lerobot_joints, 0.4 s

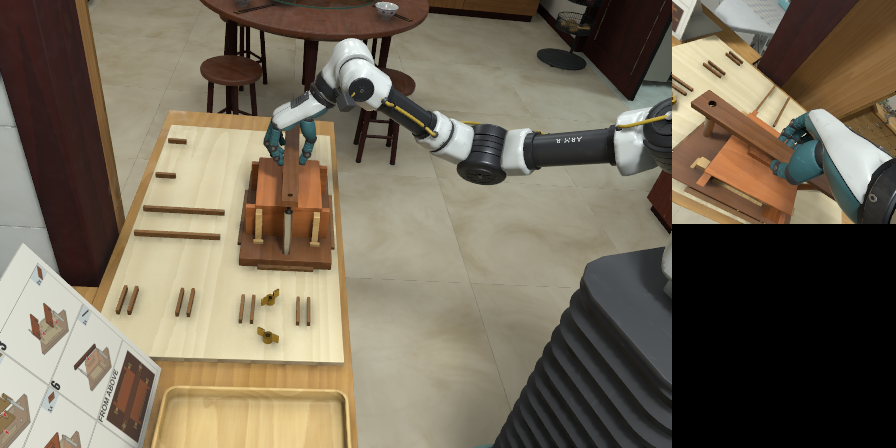R joints 39 44 81 37 -86 5, 542 -539 174, -2 1 -100, 98 -22 -2, 26, tips 16 26 125, 21 67 125, 4 67 125, -12 66 122, -27 63 109. Torso joints 393. Base. Camera 795 363 777, -29 -72 -63, -95 30 10
{"j1.pos": 39.5, "j2.pos": 44.5, "j3.pos": 81.3, "j4.pos": 37.1, "j5.pos": -86.4, "j6.pos": 4.6, "grip.pos": 28, "thumb_x.pos": 15.9, "thumb_y.pos": 25.5, "thumb_z.pos": 124.7, "index_x.pos": 21.2, "index_y.pos": 67.0, "index_z.pos": 125.3, "middle_x.pos": 3.6, "middle_y.pos": 66.9, "middle_z.pos": 125.3, "ring_x.pos": -12.0, "ring_y.pos": 66.4, "ring_z.pos": 121.6, "little_x.pos": -27.0, "little_y.pos": 63.2, "little_z.pos": 109.1, "t1.pos": 392.8, "forward.pos": 0.0, "left.pos": 0.0, "turn_left.pos": 0.0}

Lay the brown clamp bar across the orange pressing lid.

{"j1.pos": 38.9, "j2.pos": 44.7, "j3.pos": 81.2, "j4.pos": 37.3, "j5.pos": -85.9, "j6.pos": 4.5, "grip.pos": 12, "thumb_x.pos": 14.9, "thumb_y.pos": 32.8, "thumb_z.pos": 122.7, "index_x.pos": 21.1, "index_y.pos": 63.7, "index_z.pos": 124.7, "middle_x.pos": 4.6, "middle_y.pos": 65.1, "middle_z.pos": 124.3, "ring_x.pos": -13.0, "ring_y.pos": 66.5, "ring_z.pos": 121.6, "little_x.pos": -27.1, "little_y.pos": 63.1, "little_z.pos": 109.1, "t1.pos": 392.8, "forward.pos": 0.0, "left.pos": -0.1, "turn_left.pos": 0.0}
